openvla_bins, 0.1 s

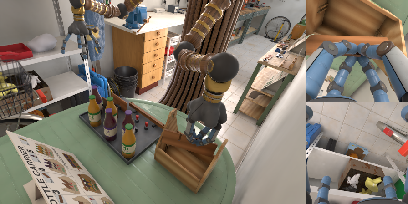R -457 -329 1089, -12 84 53, -88 15 -44, 195, tips 0 -110 179, 109 0 179, 0 109 179, -109 0 179. L 161 136 628, -12 82 56, 86 -19 47, 6, tips 0 13 178, 12 1 177, -2 -13 178, -14 -2 178. Base. Camera 1384, 10 -79 -60

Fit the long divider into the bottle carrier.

128 128 128 128 128 128 255 128 128 128 128 128 128 128 128 128 128 128 128 131 130 133 129 126 128 0 128 128 128 128 128 128 128 128 128 128 128 128 128 128 128
